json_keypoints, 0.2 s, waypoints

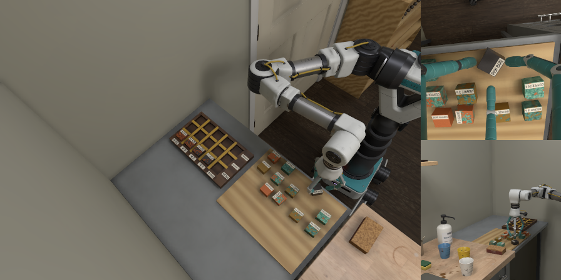R 481 -100 71, 0 0 -100, 71 70 0, 51, tips 0 -32 199, 28 16 199, -28 16 199. Base. Camera 965 -90 1145, -33 -37 -87, -61 79 -11
{"arm": {"points": [480.3, -100.5, 191.4, 455.3, -125.4, 71.3, 505.9, -75.3, 71.5], "thumb": [0.0, -31.9, 199.0], "index": [27.6, 15.9, 199.1], "middle": [-27.7, 16.3, 199.2]}, "base": [0.0, 0.0, 0.000]}

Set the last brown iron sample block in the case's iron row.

{"arm": {"points": [480.1, -100.7, 162.2, 453.7, -127.0, 42.1, 506.7, -73.6, 42.3], "thumb": [0.0, -33.9, 199.0], "index": [29.6, 16.9, 199.1], "middle": [-29.7, 17.3, 199.2]}, "base": [-0.5, 0.4, 0.000]}
